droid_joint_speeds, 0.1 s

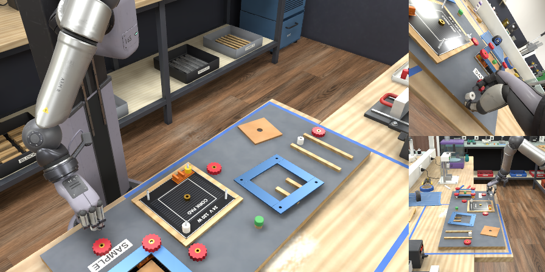R joints 132 26 -62 114 -69 50 51, 298 -514 38, 0 0 -100, 91 -41 0, 14, tips 13 21 105, 13 58 105, 6 36 62, -8 34 55. Torso joints 778. Camera 690 -921 660, -28 74 -61, 94 35 0

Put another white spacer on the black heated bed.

[-0.01, 0.00, 0.02, 0.00, 0.02, -0.01, -0.01, 0.90, 0.000, 0.012, 0.000, 0.000, 0.000, 0.000, 0.000, 0.000, 0.000, 0.000, 0.000, 0.000, 0.000]
